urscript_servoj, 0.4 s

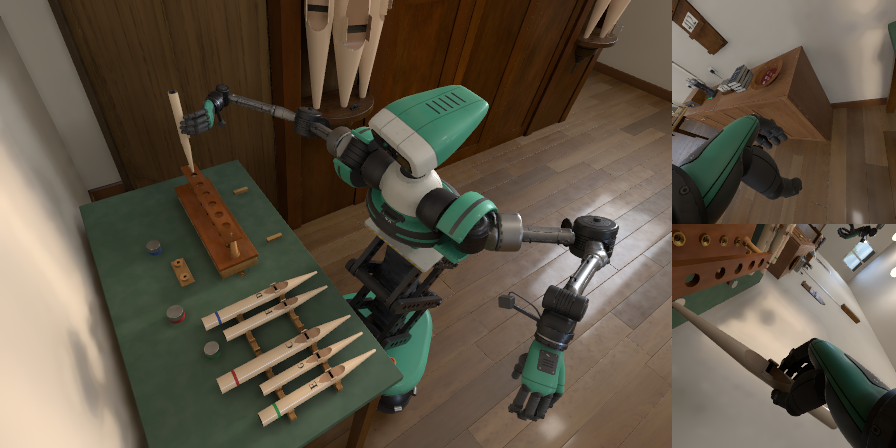R joints 139 101 -110 54 -20 81 9, 440 -683 362, 100 -8 1, 8 100 -3, 22, tips 15 27 124, 21 65 126, 4 65 125, -12 64 122, -27 61 109. L joints 85 133 -60 125 93 -67 28, 303 537 283, 0 -1 -100, -87 -49 0, 62, tips 15 -9 125, 21 -85 126, 4 -86 125, -12 -86 122, -26 -84 111. Torso joints 217. Base. Camera 850 509 1093, -50 -51 -70, -75 66 6
servoj([2.4190, 1.7610, -1.9243, 0.9360, -0.3443, 1.4060, 0.1630]) # right
rq_move(195) # right
set_thumb([0.015, 0.027, 0.124]) # right
set_index([0.021, 0.065, 0.126]) # right
set_middle([0.004, 0.065, 0.125]) # right
set_ring([-0.012, 0.064, 0.122]) # right
set_little([-0.027, 0.061, 0.109]) # right
servoj([1.4757, 2.3179, -1.0456, 2.1802, 1.6277, -1.1615, 0.4933]) # left
rq_move(91) # left
set_thumb([0.015, -0.009, 0.125]) # left
set_index([0.021, -0.085, 0.126]) # left
set_middle([0.004, -0.086, 0.125]) # left
set_ring([-0.012, -0.086, 0.122]) # left
set_little([-0.026, -0.084, 0.111]) # left
set_torso([0.217])
set_base([0.000, 0.000, 0.0000])

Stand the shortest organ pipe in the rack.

servoj([2.4999, 1.8088, -2.0107, 0.9689, -0.3816, 1.3775, 0.1267]) # right
rq_move(235) # right
set_thumb([0.014, 0.044, 0.119]) # right
set_index([0.021, 0.055, 0.123]) # right
set_middle([0.004, 0.059, 0.123]) # right
set_ring([-0.012, 0.061, 0.121]) # right
servoj([1.4754, 2.3183, -1.0480, 2.1813, 1.6262, -1.1596, 0.4939]) # left
set_thumb([0.015, -0.008, 0.125]) # left
set_index([0.021, -0.084, 0.126]) # left
set_little([-0.027, -0.087, 0.109]) # left
